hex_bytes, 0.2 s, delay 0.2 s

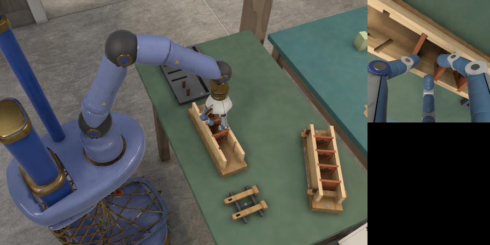R 113 1039 762, 3 100 -6, -37 6 93, 32, tips 0 -23 146, 20 12 146, -22 12 146. Base. Camera 1153, -1 81 59, 100 1 0

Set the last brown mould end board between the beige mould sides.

81EAB07F47DF800801C7780080080080080080080C8037FF800800800
